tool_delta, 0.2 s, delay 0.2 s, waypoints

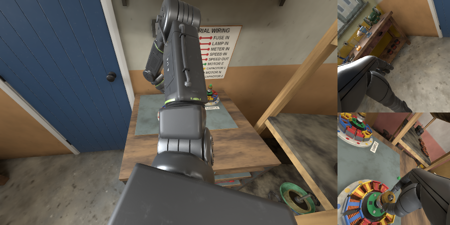R 17 428 541, 1 100 -1, 97 -1 -26, 15, tips 14 20 105, 12 56 105, 5 38 53, -9 36 47, -18 35 43. L -504 339 -221, 0 100 0, 97 0 -26, 81, tips 13 10 103, 18 -89 104, 3 -90 105, -11 -90 102, -24 -88 86. Base. Head -75 43. Camera 1405, 0 68 73, 100 0 0

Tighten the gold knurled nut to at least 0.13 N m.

R500500499500501433509t500495500i501507500m500500503r501499501l500499502 L500501500500500500500 B499500500 E505500
